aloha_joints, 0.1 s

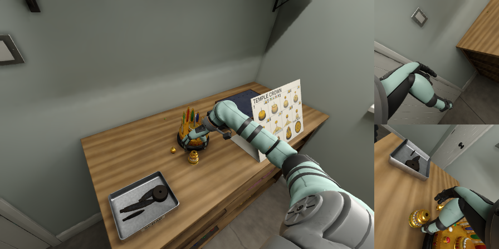R joints 20 57 -4 94 114 -93 -21, 457 -362 90, 0 0 -100, 50 87 0, 64, tips 12 1 105, 20 78 106, 6 77 106. L joints 1 129 12 117 123 -51 42, 437 325 339, 0 0 -100, -99 17 0, 46, tips 13 1 104, 13 -80 105, 5 -37 62. Torso joints 274. Base. Head -35 35. Camera 114 -51 592, 61 -47 -63, -57 -82 5
[0.019, 2.243, 0.202, 2.051, 2.151, -0.884, 0.729, 0.57, 0.013, 0.001, 0.104, 0.013, -0.080, 0.105, 0.005, -0.037, 0.062, 0.346, 1.001, -0.067, 1.643, 1.996, -1.617, -0.363, 0.79, 0.012, 0.001, 0.105, 0.020, 0.078, 0.106, 0.006, 0.077, 0.106, 0.274, 0.000, 0.000, 0.000, -0.612, 0.611]

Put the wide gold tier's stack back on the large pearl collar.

[0.017, 2.245, 0.204, 2.050, 2.151, -0.883, 0.728, 0.58, 0.013, 0.001, 0.104, 0.013, -0.080, 0.105, 0.005, -0.037, 0.062, 0.340, 0.980, -0.071, 1.621, 1.977, -1.608, -0.393, 0.79, 0.013, 0.002, 0.105, 0.020, 0.078, 0.106, 0.005, 0.077, 0.105, 0.274, 0.000, 0.000, 0.000, -0.612, 0.611]
